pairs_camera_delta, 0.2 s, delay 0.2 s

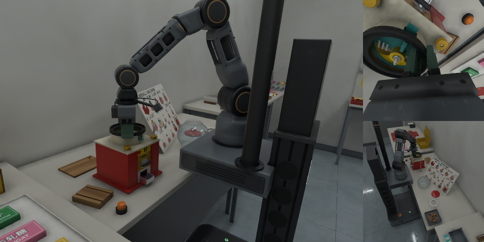R -181 41 789, -5 96 29, 20 29 -94, 16. Base. Camera 464, 5 -96 -29

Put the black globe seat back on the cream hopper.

position x=+0 y=+3 z=+0 grip=+16 | base forward=+0 left=+0 turn_left=+0.0
